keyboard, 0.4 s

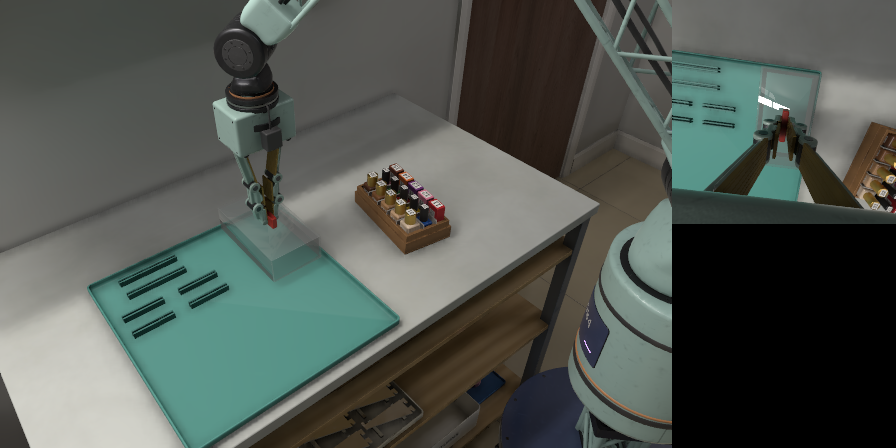R -153 723 910, 0 100 0, 79 1 61, 11. Base. Camera 827, -1 64 77, 100 2 0

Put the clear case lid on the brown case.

> d57 r68 w19 e2 x4
